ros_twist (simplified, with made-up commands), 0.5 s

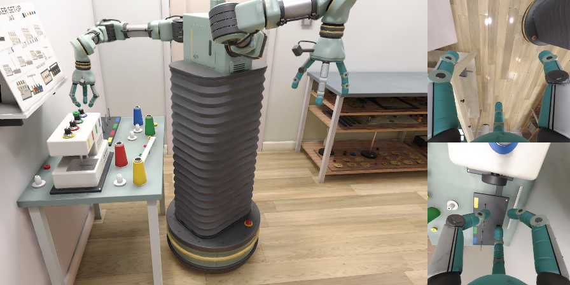R 519 -299 226, 10 -4 -99, 58 -81 9, 36, tips 0 -26 147, 23 13 147, -22 13 146. L 164 587 440, 0 0 -100, 0 -100 0, 142, tips 0 82 147, 71 -41 147, -71 -41 147. Base. Camera 956 997 698, -61 -65 -46, -74 67 3

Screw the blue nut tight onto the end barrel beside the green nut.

right_twist: {linear: {x: -0.066, y: -0.182, z: -0.109}, angular: {x: 0.05, y: 0.02, z: -0.38}}
right_gripper: {position: 0.036}
right_thumb: {thumb_x: 0.000, thumb_y: 0.000, thumb_z: 0.000}
right_index: {index_x: 0.000, index_y: 0.000, index_z: 0.000}
right_middle: {middle_x: 0.000, middle_y: 0.000, middle_z: 0.000}
left_twist: {linear: {x: 0.000, y: -0.001, z: 0.000}, angular: {x: 0.00, y: 0.00, z: 0.00}}
left_gripper: {position: 0.142}
left_thumb: {thumb_x: 0.000, thumb_y: 0.000, thumb_z: 0.000}
left_index: {index_x: 0.000, index_y: 0.000, index_z: 0.000}
left_middle: {middle_x: 0.000, middle_y: 0.000, middle_z: 0.000}
cmd_vel: {linear: {x: 0.000, y: 0.000}, angular: {z: 0.000}}
